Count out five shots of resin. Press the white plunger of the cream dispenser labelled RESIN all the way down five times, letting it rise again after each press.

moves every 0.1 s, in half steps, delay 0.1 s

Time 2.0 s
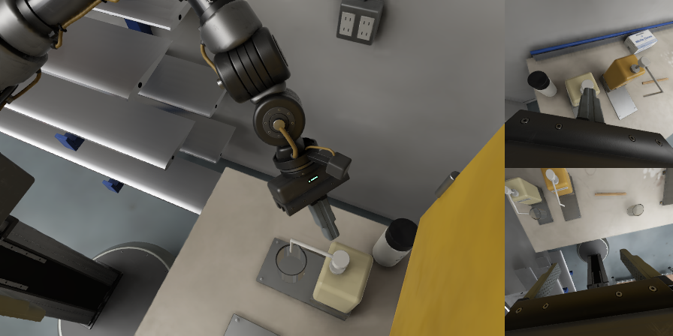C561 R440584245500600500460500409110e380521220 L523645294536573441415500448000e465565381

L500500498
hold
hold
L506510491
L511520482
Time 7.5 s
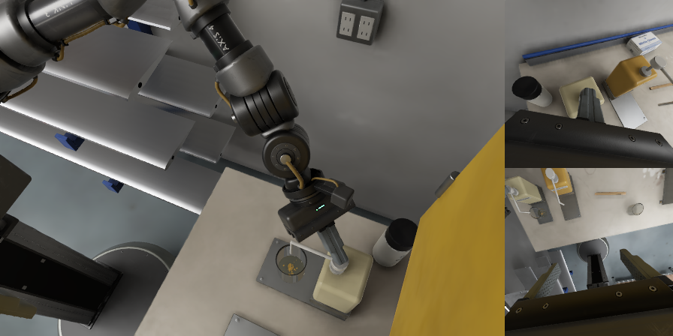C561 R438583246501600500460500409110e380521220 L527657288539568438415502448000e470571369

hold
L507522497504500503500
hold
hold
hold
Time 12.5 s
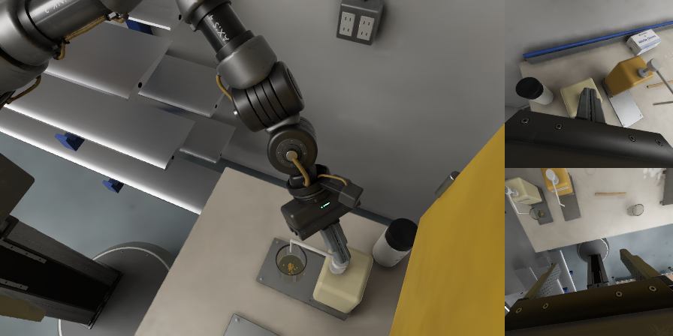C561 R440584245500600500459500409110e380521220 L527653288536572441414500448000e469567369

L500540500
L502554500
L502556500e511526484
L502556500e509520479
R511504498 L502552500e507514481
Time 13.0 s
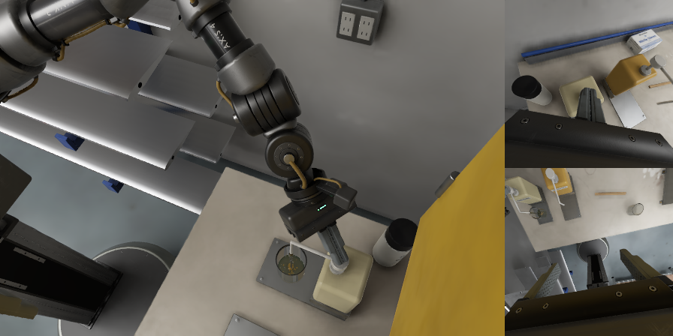C561 R438583246501600500460500409110e381521220 L527657288538570439414501448000e470571370

Le507514483
L502548500
L502530500
L502508500
L502492500
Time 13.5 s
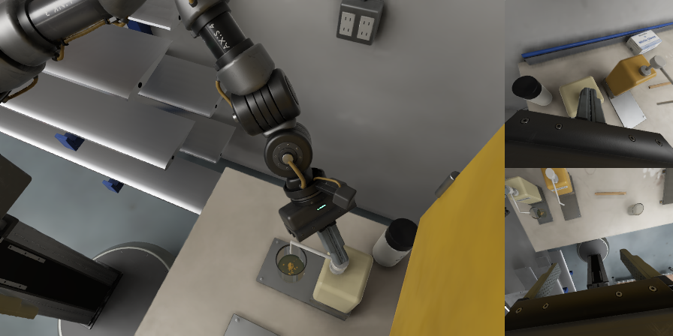C561 R438583246500600500459500409110e381521220 L527656288537570439414501448000e470571369

R507502497 L502482498
L502484498
hold
L500514500
L498538500
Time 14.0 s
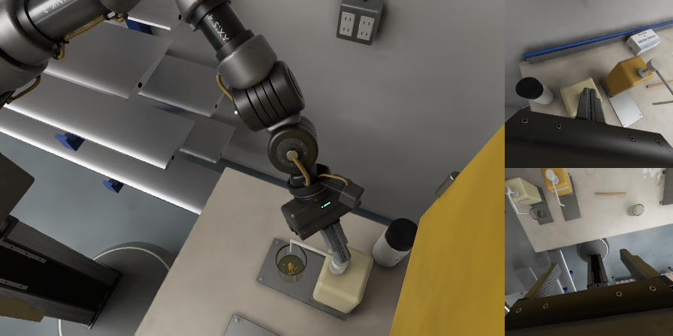C561 R440584245500600500459500409110e380521220 L528653288536572441414500448000e469567369

L500552500
L500556500
L500556502
L500552502
hold
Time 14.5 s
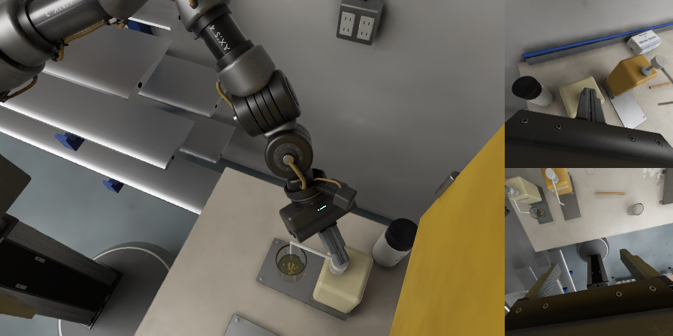C561 R438583246501600500460500409110e381521220 L528657288538569439415501448000e470571369

R512504498 L500548502
L500530502
L500508502
L500490500
L500482500
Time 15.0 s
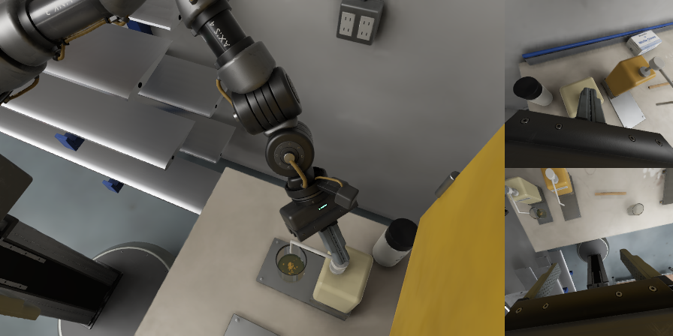C561 R439583246500600500459500409110e381521220 L528655288537571440414501448000e470570369

L500484500
R500500500
L498514500
L498538500
L500552500
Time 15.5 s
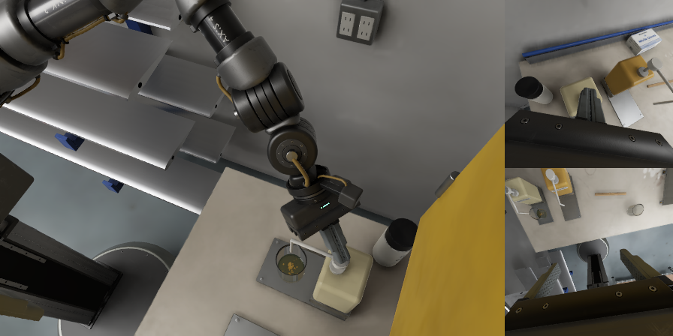C561 R439583246500600500459500409110e380521220 L527655288536572441414500448000e469567369

L500558500
L500556502
L502552502
hold
L502548502
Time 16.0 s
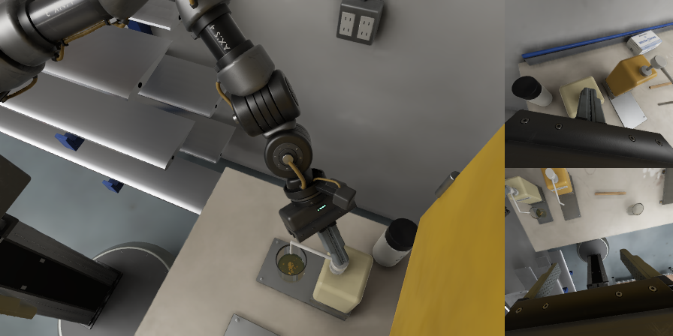C561 R438583246501600500460500409110e381521220 L527657288538569439414501448000e470572369

L502530502e501496484
L500508502
R511502498 L500488500
L500476500
L500478500
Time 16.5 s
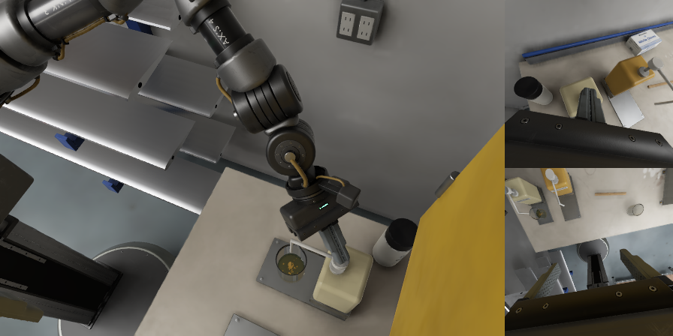C561 R440584245500600500459500409110e380521220 L527654288536572440414500448000e469568369

hold
hold
hold
hold
L496490510500500500540
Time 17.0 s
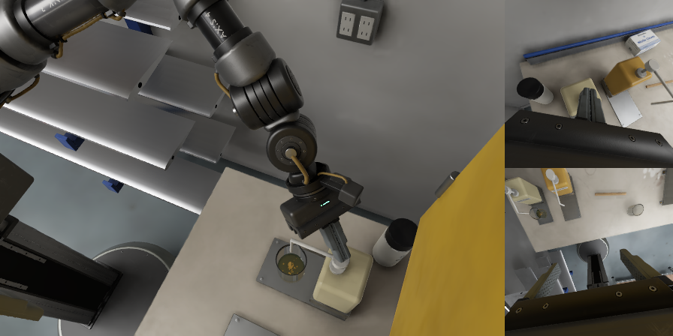C561 R440583245500600500460500409110e380521220 L527652288536572441414500448000e468566368

L489476518500500500540
L481462531500500500540
L476456537500500500540
L478456537500500500540
L481460531500500500540
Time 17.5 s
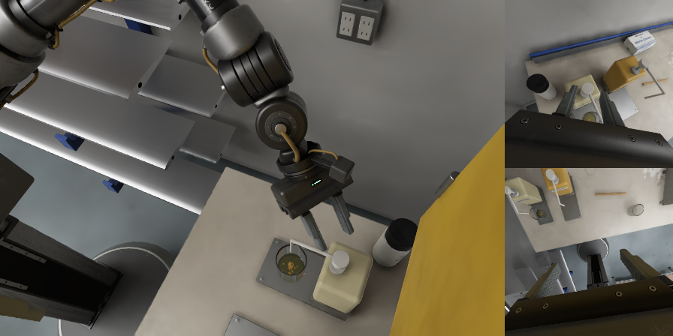C561 R440583246500600500460500409110e381521220 L524644294536572441414500448049e465561375

L486470524500500500540
L489480516500500500540
L495490507
hold
hold
